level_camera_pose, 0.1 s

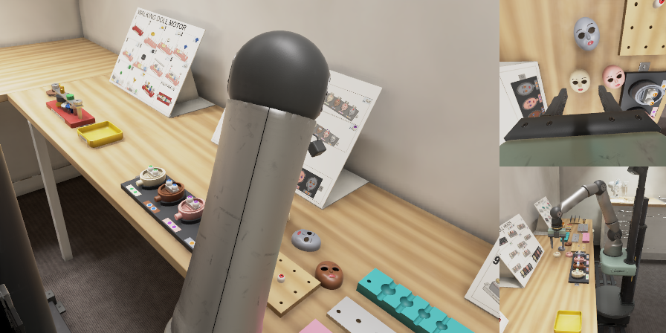R 84 490 714, 0 100 0, -69 -1 -72, 60. Base. Camera 558, 3 52 86, 100 -5 0
R521622429500600500431499428060 B500500500

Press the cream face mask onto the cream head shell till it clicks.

R522626429500600500431500427060
